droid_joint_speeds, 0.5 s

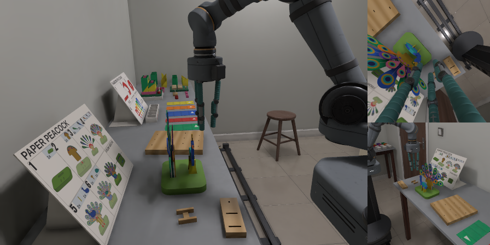R joints -37 -15 21 94 -21 77 -152, 406 384 223, 0 1 -100, 4 -100 -1, 35. Torso joints 728. Base. Camera -326 461 476, 95 -1 -32, -3 -100 -4

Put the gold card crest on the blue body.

[0.15, -0.13, -0.68, 0.72, 0.02, -0.05, -0.01, 0.61, 0.000, 0.000, 0.000, 0.000]
